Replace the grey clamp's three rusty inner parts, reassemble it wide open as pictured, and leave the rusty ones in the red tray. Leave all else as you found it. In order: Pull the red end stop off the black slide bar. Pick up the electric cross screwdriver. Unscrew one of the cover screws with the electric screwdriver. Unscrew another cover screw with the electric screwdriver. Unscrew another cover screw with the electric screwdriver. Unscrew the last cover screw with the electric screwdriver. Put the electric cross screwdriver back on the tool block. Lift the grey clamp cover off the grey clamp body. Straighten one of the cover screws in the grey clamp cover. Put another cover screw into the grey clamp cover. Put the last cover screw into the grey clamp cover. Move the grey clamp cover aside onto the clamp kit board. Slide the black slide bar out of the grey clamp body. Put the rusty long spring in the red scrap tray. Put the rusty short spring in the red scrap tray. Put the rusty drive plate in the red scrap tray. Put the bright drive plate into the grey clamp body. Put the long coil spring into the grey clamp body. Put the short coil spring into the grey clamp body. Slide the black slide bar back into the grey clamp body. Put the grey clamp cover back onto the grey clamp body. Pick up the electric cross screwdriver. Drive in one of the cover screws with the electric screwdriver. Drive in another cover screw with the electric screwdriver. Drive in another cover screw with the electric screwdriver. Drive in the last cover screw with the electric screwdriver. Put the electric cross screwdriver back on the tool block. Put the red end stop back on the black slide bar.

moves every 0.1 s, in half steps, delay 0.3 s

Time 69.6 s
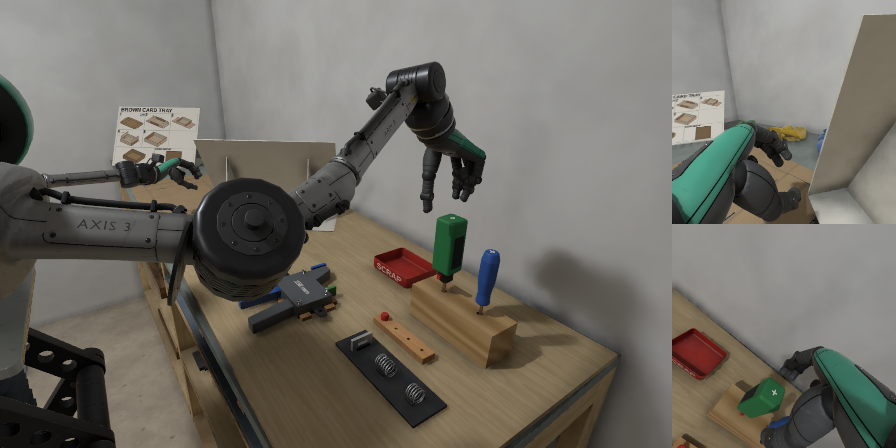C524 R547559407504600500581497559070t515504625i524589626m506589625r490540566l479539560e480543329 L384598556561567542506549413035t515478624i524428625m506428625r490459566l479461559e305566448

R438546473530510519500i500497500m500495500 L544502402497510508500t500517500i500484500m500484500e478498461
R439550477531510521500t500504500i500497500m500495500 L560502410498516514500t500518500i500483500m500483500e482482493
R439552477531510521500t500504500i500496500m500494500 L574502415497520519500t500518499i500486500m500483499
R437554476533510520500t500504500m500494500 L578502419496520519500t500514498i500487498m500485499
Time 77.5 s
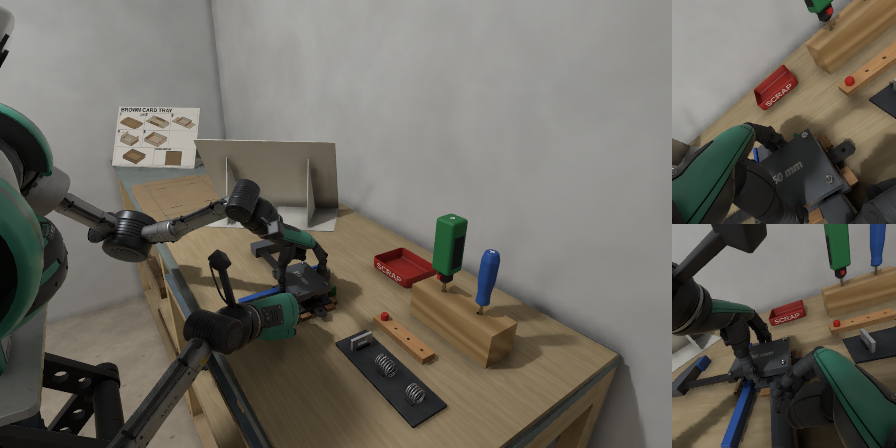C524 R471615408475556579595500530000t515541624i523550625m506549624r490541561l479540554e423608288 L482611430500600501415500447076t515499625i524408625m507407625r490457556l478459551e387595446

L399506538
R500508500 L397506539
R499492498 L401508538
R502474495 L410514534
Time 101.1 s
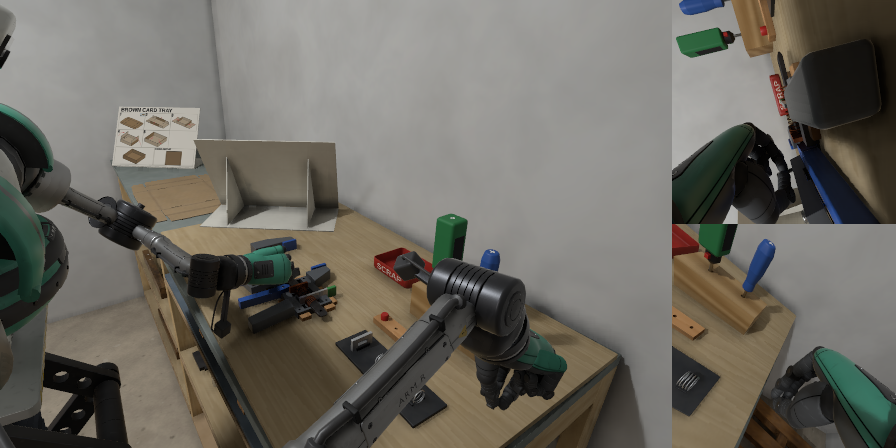C524 R551597338500600500584500554000t515541624i523550625m506550625r490541561l479540554e467565272 L470614440502543590400508499000t518462606i519448608m507456565r490458558l479459553e382592454

hold
L500500500
hold
L500500500
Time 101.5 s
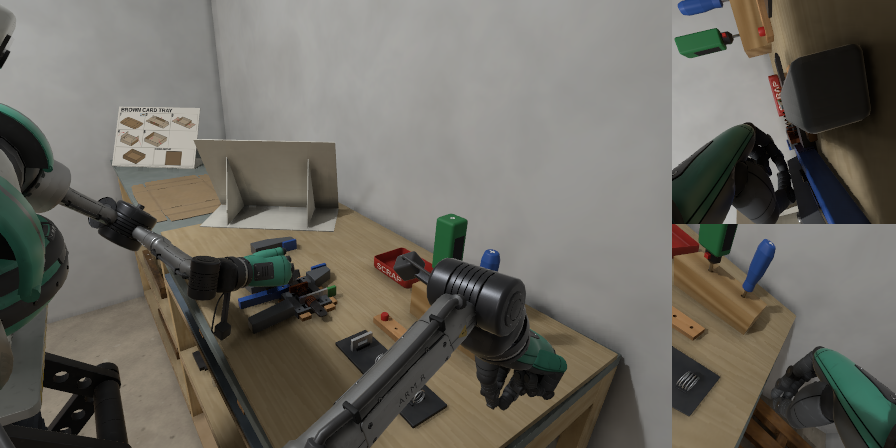C524 R551597338500600500584500554000t515541624i523550625m506550625r490541561l479540554e467565272 L470615440502543590400508499000t518462606i519448608m507456565r490458558l479459553e382592454

L500500500i501502499m500500501
Lt500499500i500501500m500500501
L500500500t500501500i500499500m500500499
Lt500502500m500500499
Lt500503500i500498500
Lt500503500i499497500
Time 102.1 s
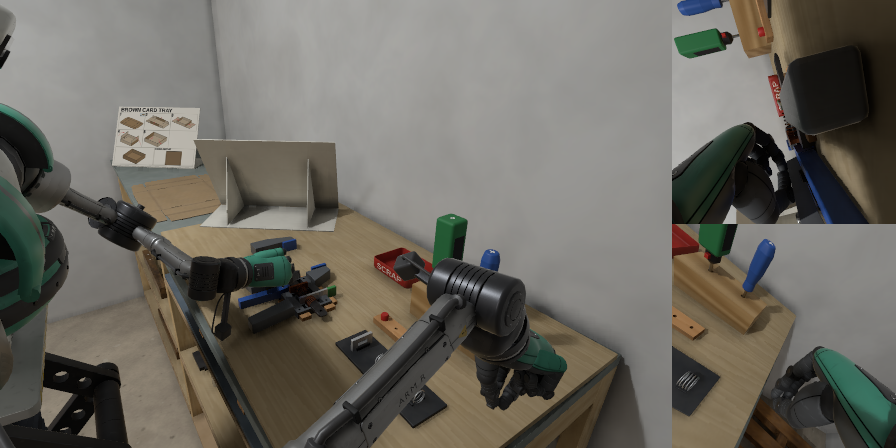C524 R551597338500600500584500554000t515541624i523550625m506550625r490541561l479540554e467565272 L470615440502543590400508499000t518462606i519448608m507456566r490458558l479459553e382592453

Lt500506501i499492500m500500502r500500501l500501501
Lt500507501i499490500m500501505r500501504l500500502
Lt500504501m500501507r500501505l500500503
Lt500502500m499500506r500501505l500500503
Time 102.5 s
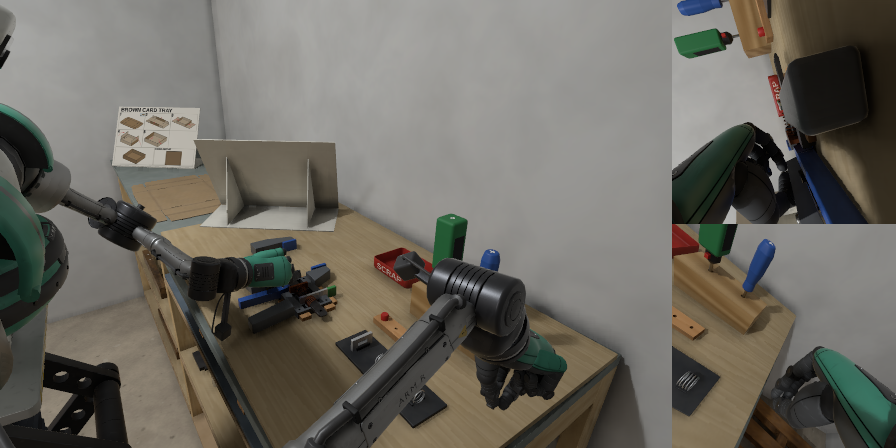C524 R551597338500600500584500554000t515541624i523550625m506550625r490541561l479540554e467565272 L470615440502543590400508499000t518465606i519445608m507456565r490458558l479459553e382592453

Lm499499504r500501503l501502503
Lr500500502l501502503
Lr500500502
Lm500500501
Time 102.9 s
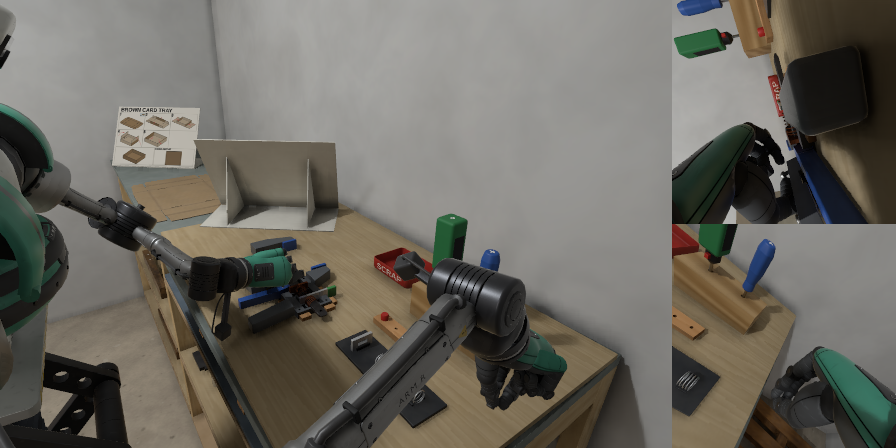C524 R551597338500600500584500554000t515541624i523550625m506550625r490541561l479540554e467565272 L470615440502543590400508499008t518470607i518436608m506457572r490459564l478459557e382592453

Ll500500501
hold
L500498500
L498486501
L495472504
L491466509496500502500
L486472513490500502500
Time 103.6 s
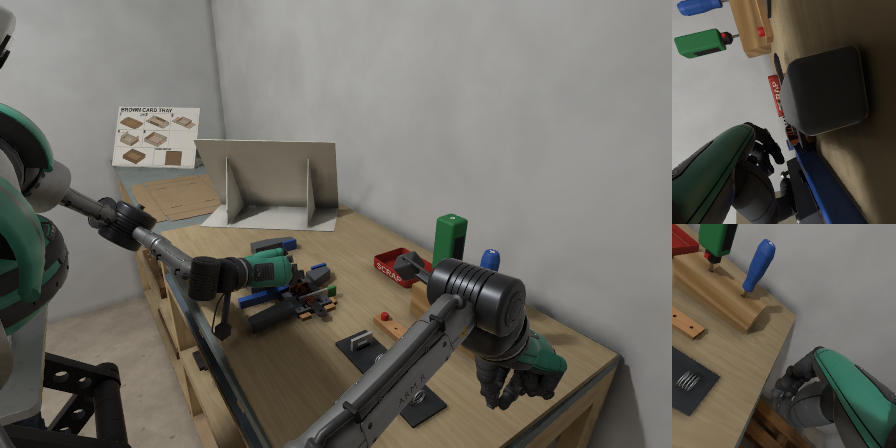C524 R551597338500600500584500554000t515541624i523550625m506550625r490541561l479540554e467565272 L470615440502543590400508499009t518470607i518436608m506456574r490460566l478461560e382592453

L479480516478500501500
L470486520470502500500
L465488524463502501500
L463488525461500502500
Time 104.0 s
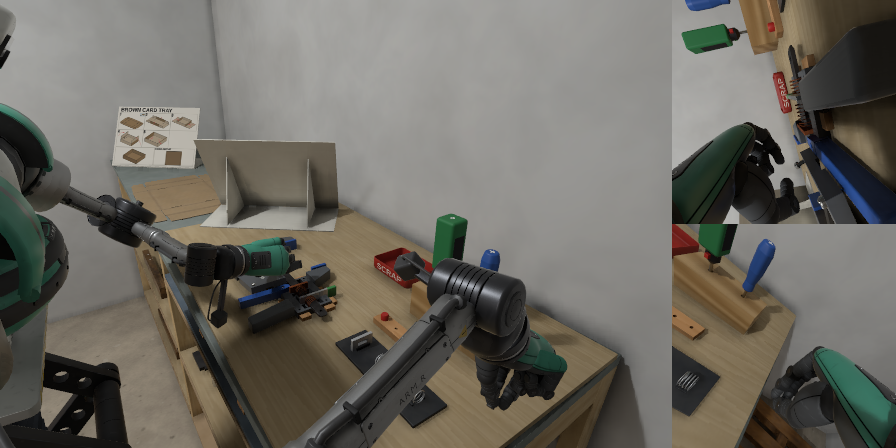C524 R551597338500600500584500554000t515541624i523550625m506550625r490541561l479540554e467565272 L468610442502546589400507499009t518470607i518436608m506456574r490460566l478461560e381591456

L463490525461500502500e447482533
L463492525463500501500
L463494525463500501500
L466494526461500502500
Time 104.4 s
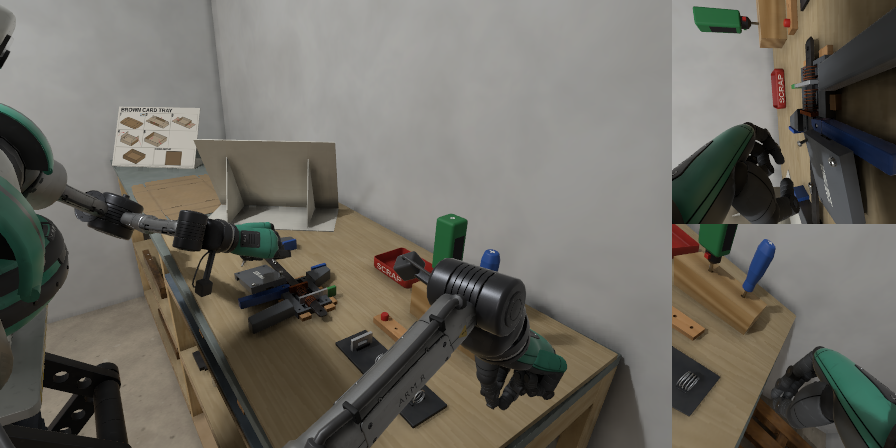C524 R551597338500600500584500554000t515541624i523550625m506550625r490541561l479540554e467565272 L461608446502567574400505498009t518470607i518436608m506456574r490460566l478461560e371589462

L468498527461502502500
L470502531461502502500
L470508535461502502500
L469512542461500502500
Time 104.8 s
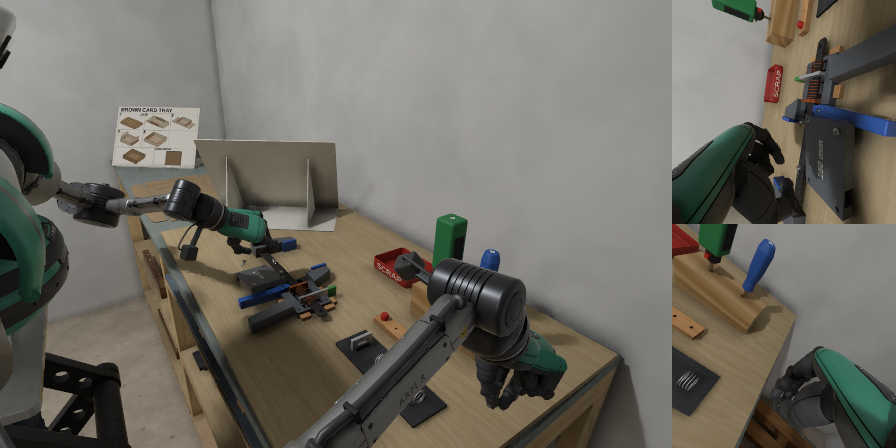C524 R551597338500600500584500554000t515541624i523550625m506550625r490541561l479540554e467565272 L454607450502585553400504498009t518470607i518436608m506456574r490460566l478461560e358585468

L470518546461500502500
L473524547461502502500
L474528549461502502500
L478530549463500501500
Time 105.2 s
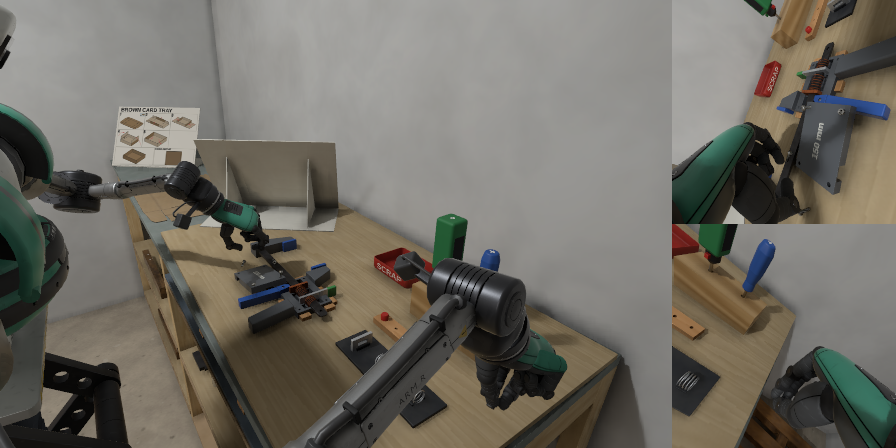C524 R551597338500600500584500554000t515541624i523550625m506550625r490541561l479540554e467565272 L448609456501596528400502498009t518470607i518436608m506456574r490460566l478461560e344577472

L484530538472500501500
L489530525483500501500
L494532511491500500500
L497532503
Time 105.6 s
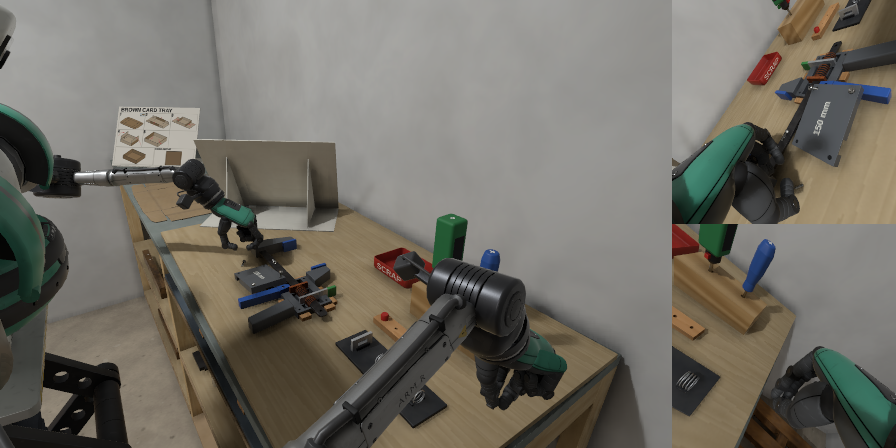C524 R551597338500600500584500554000t515541624i523550625m506550625r490541561l479540554e467565272 L442615465500600501400500499009t518470607i518436608m506456574r490460566l478461560e334570473

L498520501
hold
L500500500
hold
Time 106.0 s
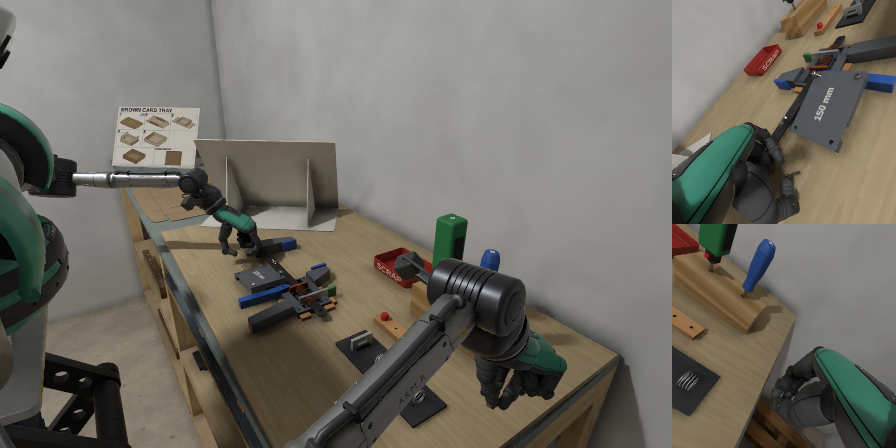C524 R551597338500600500584500554000t515541624i523550625m506550625r490541561l479540554e467565272 L441622468500600492400499499009t518470607i518436608m506456574r490460566l478461560e333570473

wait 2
L500508500500504500500
L498516501500506500500
L498518501498506501500
L498514501498506501500
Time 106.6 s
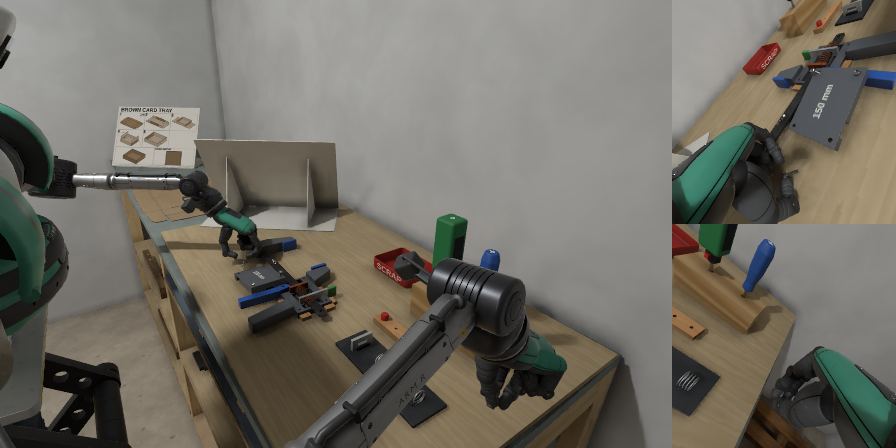C524 R551597338500600500584500554000t515541624i523550625m506550625r490541561l479540554e467565272 L441623469500600492400500499009t518470607i518436608m506456574r490460566l478461560e333570473

L498514501
L500518500
hold
L497518499
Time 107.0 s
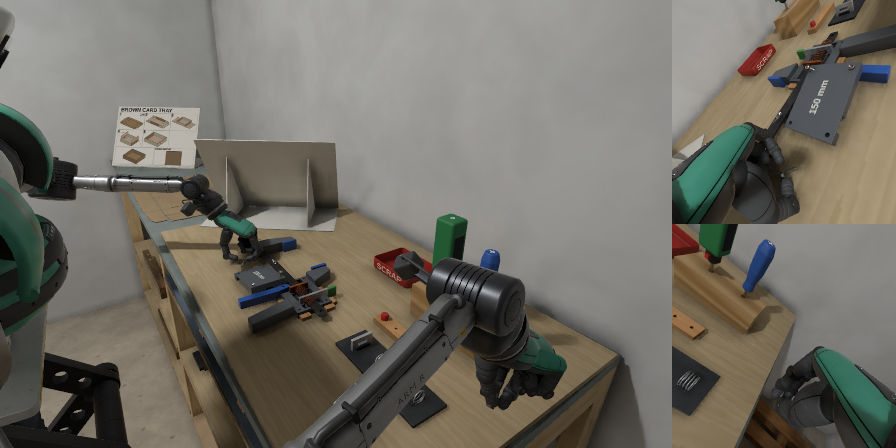C524 R551597337500600500584500554000t515541624i523550625m506550625r490541561l479540554e467565272 L441625469500600492400500503009t518470607i518436608m506456574r490460566l478461560e333571472

L497518499498500505500
hold
hold
L497506499497500503500t499502500i499498500
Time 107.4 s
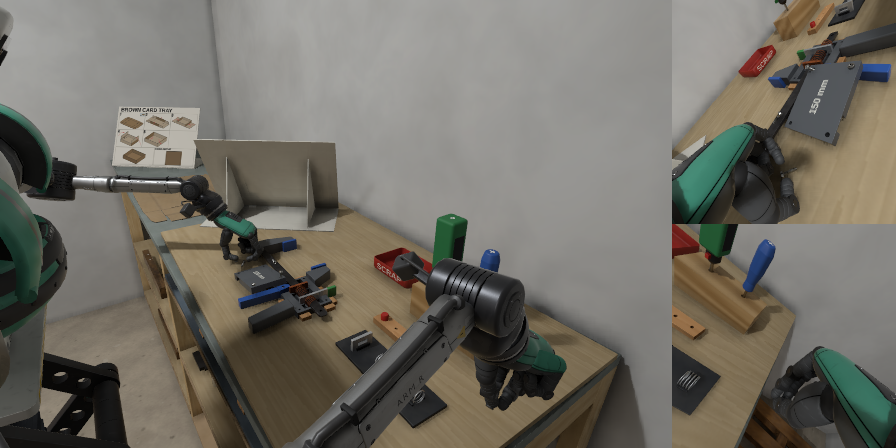C524 R551597337500600500584500554000t515541624i523550625m506550625r490541561l479540554e467565272 L441625469501600493400501503009t518470607i518436608m506456574r490460565l478461560e333571472

L497496499498498501500t499508500i499492499
L493494499499494503500t499508501r500499501
L488496499500490504500t499506500i499495500
L488502497500490504500t500502499
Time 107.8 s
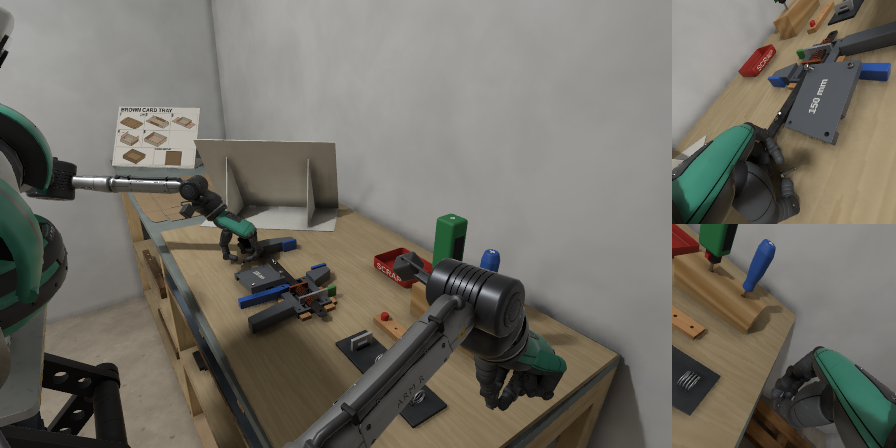C524 R551597337500600500584500554000t515541624i523550625m506550625r490541561l479540554e467566272 L441625469501600494400501503011t517472607i518434608m506456574r490460566l478461560e332571472

L490508498r500501500
L496512500
L501512502
L500508500
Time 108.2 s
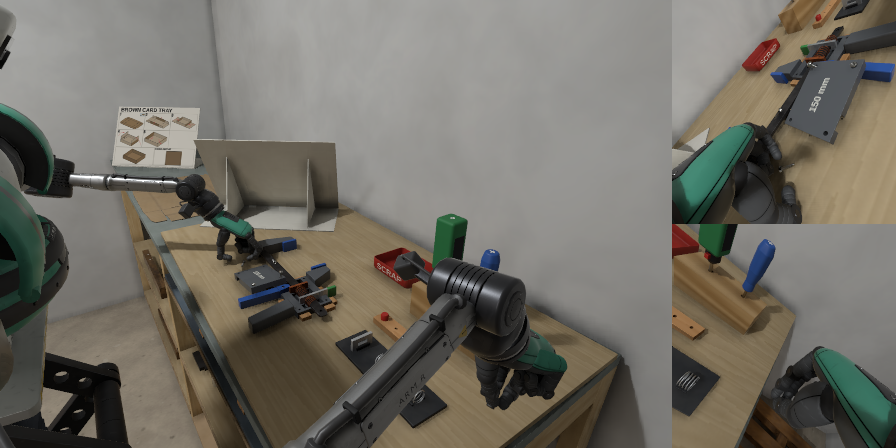C524 R551597337500600500584500554000t515541624i523550625m506550625r490541561l479540554e467565272 L439625468499600494400499497022t517479606i517428608m506456574r490459567l478461560e331569472

hold
hold
hold
L500502500
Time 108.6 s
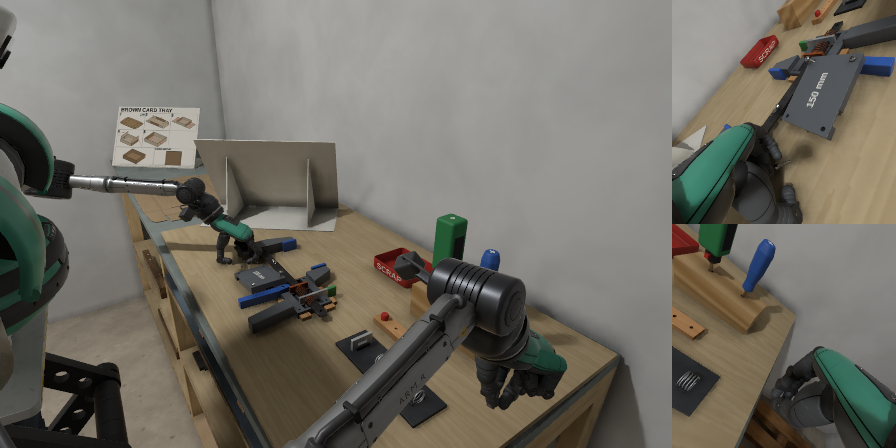C524 R551597338500600500584500554000t515541624i523550625m506550625r490541561l479540554e467565272 L438627469499600494400499497022t517479606i517428608m506456574r490460567l478461560e331570472

Lt500498501i500503500
L500502500t500495500i500505500
hold
Li500505500
Lt500498500i500505500
L500502500i501505500
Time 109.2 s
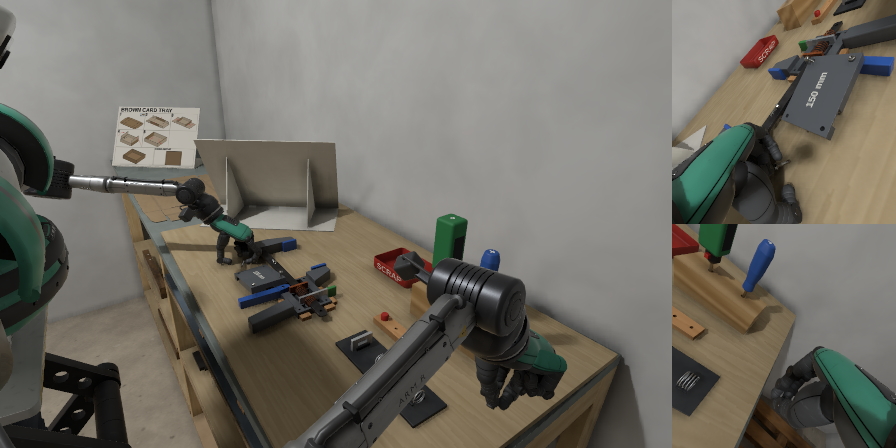C524 R551597338500600500584500554000t515541624i523550625m506550625r490541561l479540554e467565272 L438627468499600494400499497018t517477607i517430608m506456574r490460567l478461560e331570472

Lt501498500i501505500
Lt501497500i501505500
Lt500496500i500504500
Lt500496500i500504500
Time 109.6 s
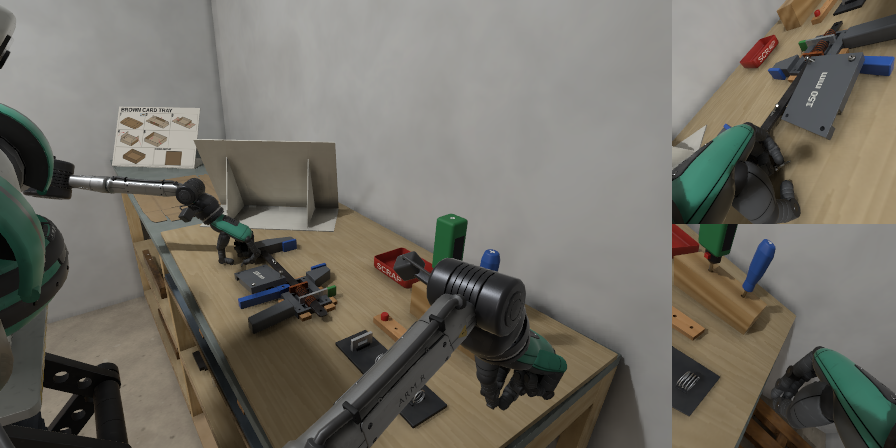C524 R551597338500600500584500554000t515541624i523550625m506550625r490541561l479540554e467565272 L439627468499600494400499497012t517473606i518436607m506456574r490460567l478461560e331570472

Lt500496500i500504500
Lt500497500i500504500
Lt500497500i500504501
Lt500497500i500504501
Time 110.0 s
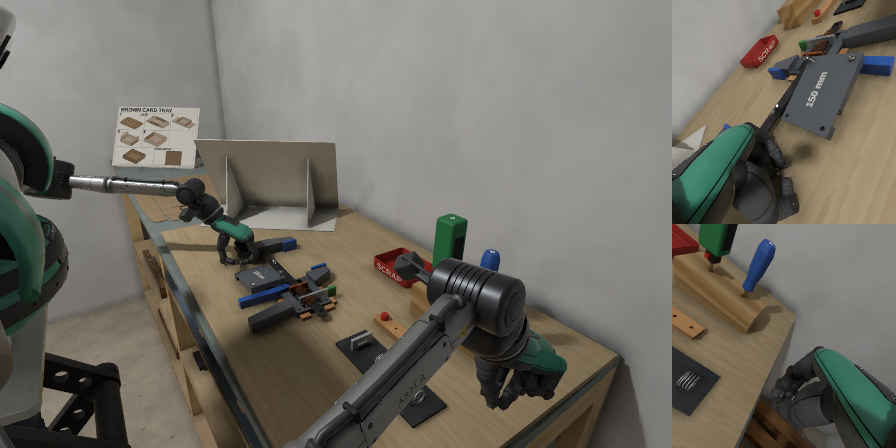C524 R551597338500600500584500554000t515541624i523550625m506550625r490541561l479540554e467565272 L439627468499600494400499497005t517469606i518440607m506456574r490460567l478461560e331570472

Lt500497500i500504500
Lt500497500i500505500
Lt500497500
Lt500497500i500502500
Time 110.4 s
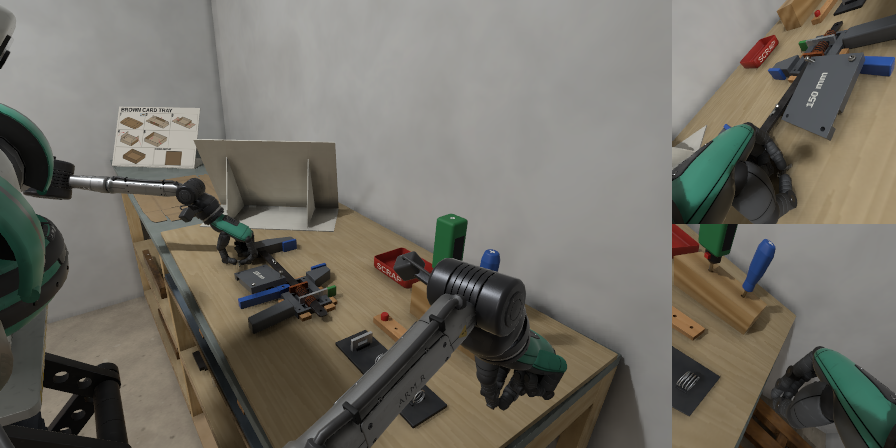C524 R551597337500600500584500554000t515541624i523550625m506550625r490541561l479540554e467565272 L439627468499600494400499497000t517465606i519445608m506456574r490460567l478461560e331570472

Lt500500499i500501499r500500499
Lt501498498i501504498m500500498r500500497l501500498
Li501504498m500500497
Lt501497498m500500497r500500497l501500497
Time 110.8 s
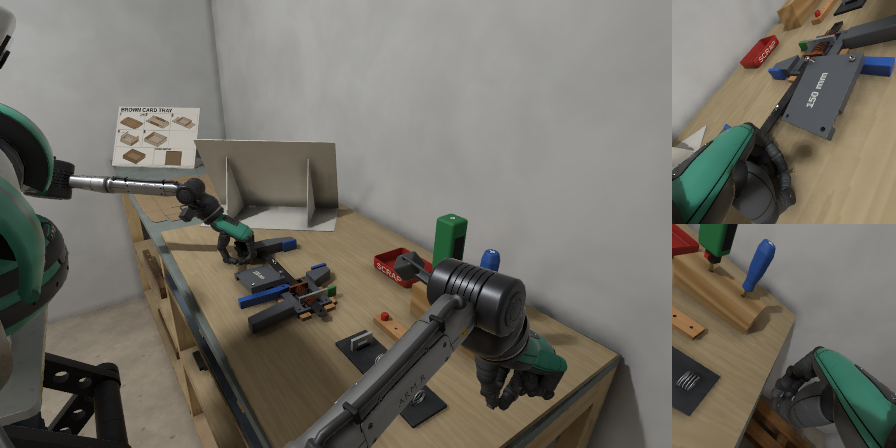C524 R551597337500600500584500554000t515541624i523550625m506550625r490541561l479540554e467565272 L439627468499600494400499497000t517462607i519448608m506457574r490460567l478461560e331570472

Lm500500497r500500497
Lm500500497r500500497l501500497
Lt500497499m500500497r500500497
Lm500500497r500500497l500500498
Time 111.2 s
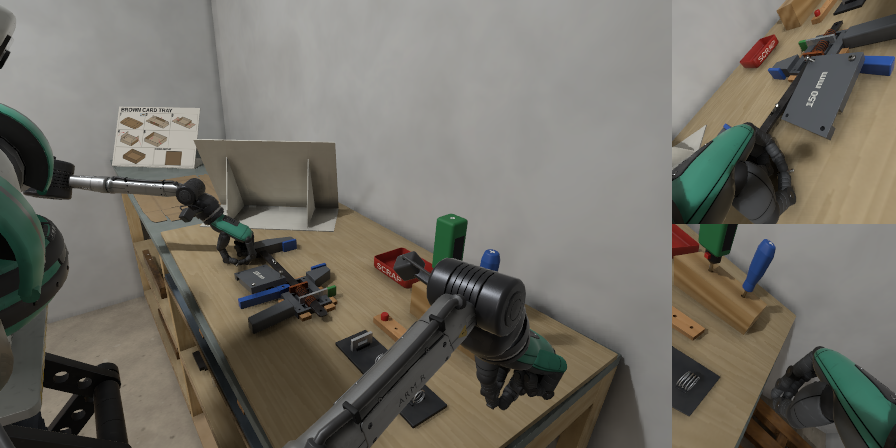C524 R551597338500600500584500554000t515541624i523550625m506550625r490541561l479540554e467565272 L439627469499600494400499497000t518463606i520449607m506456571r490460564l479461557e331570472

hold
Lm500499497r500499498l500499499
hold
hold
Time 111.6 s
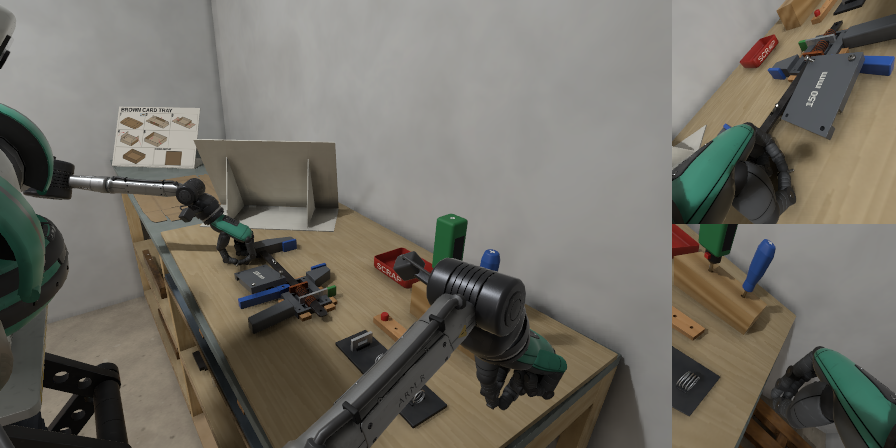C524 R551597338500600500584500554000t515541624i523550625m506550625r490541561l479540554e467565272 L438627468499600494400499497000t518463606i520449607m506456567r490461560l479461554e331570472

L500498500r500499499l500499499
L500494500
L500490500
L500486500t500497499i500503499r499498499
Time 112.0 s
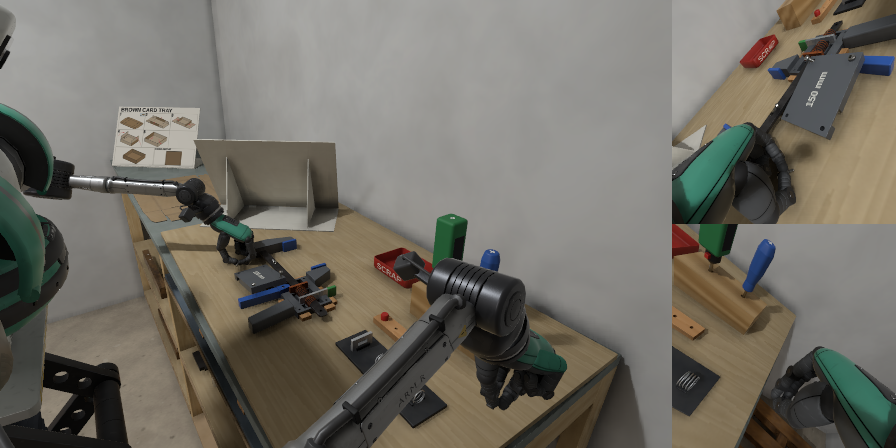C524 R551597338500600500584500554000t515541624i523550625m506550625r490541561l479540554e467565272 L438627468499600494400499497000t518463606i520449607m506455564r490460559l479460553e331570472

L500482500
L500480500
L500476500t501496499i501504498
L500476500
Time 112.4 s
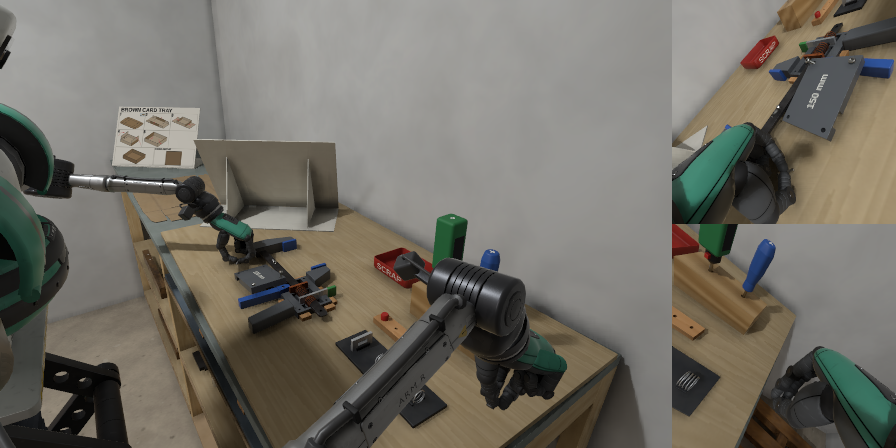C524 R551597338500600500584500554000t515541624i523550625m506550625r490541561l479540554e467565272 L438626468499600494400499497000t518462606i519449608m506455564r490459558l478459552e331569472

L500484500
hold
hold
hold
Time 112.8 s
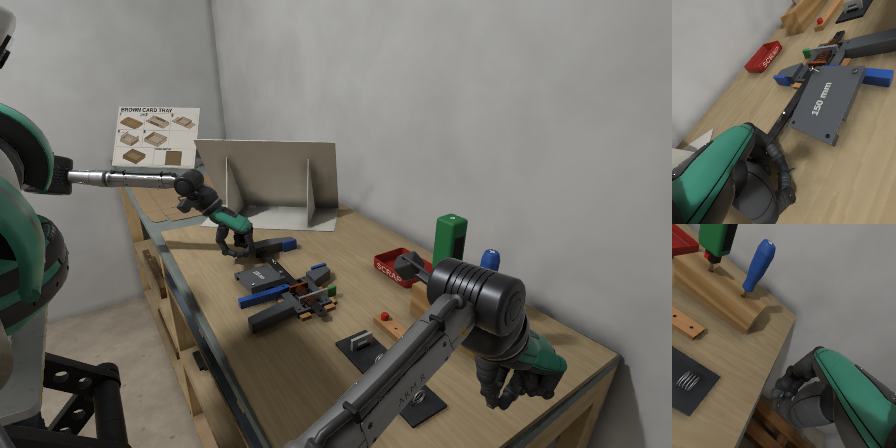C524 R551597338500600500584500554000t515541624i523550625m506550625r490541561l479540554e467565272 L438621468499600494400499497000t518462606i519449608m506455564r490457557l478459552e330568473

L500494491515500500500
L501490482530500498500
L500486476536500497500
L502486475539500498500
